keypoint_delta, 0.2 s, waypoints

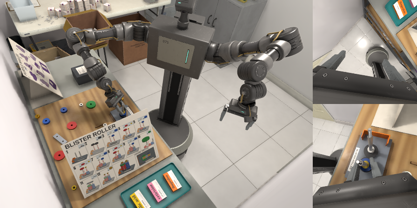R -124 1025 837, 51 82 -25, -44 0 -90, 29. L 422 775 595, 0 100 0, -93 0 37, 110. Base. Camera 1090, 6 75 66, 100 -8 0

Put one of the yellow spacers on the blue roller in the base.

R500499500502500505497500495 L500500500
